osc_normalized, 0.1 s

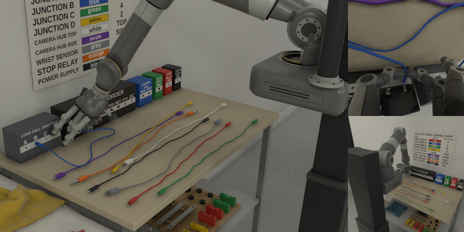R 733 291 45, 41 21 -89, -6 98 20, 0, tips 0 -13 156, 30 95 176, 0 9 159, -30 95 176. Base. Camera -387 1323 761, 52 -76 -40, -82 -58 3

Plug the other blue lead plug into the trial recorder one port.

[0.012, 0.000, 0.003, 0.000, 0.000, 0.000, 1.00, 0.000, 0.000, 0.000, 0.000, 0.000, 0.000, 0.000, 0.000, 0.000, 0.000, 0.000, 0.000, 0.000, 0.000, 0.000]
